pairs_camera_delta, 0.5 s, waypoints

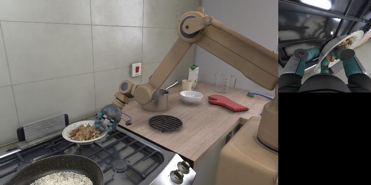R -171 165 903, -56 83 -5, -68 -49 -55, 31, tips 0 -26 119, 22 13 119, -23 13 120. Camera 478, 2 -95 -30

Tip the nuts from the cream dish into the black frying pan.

position x=+0 y=+0 z=+0 grip=-17 thumb thumb_x=+0 thumb_y=+9 thumb_z=+0 index index_x=-7 index_y=-4 index_z=+3 middle middle_x=+9 middle_y=-5 middle_z=+2
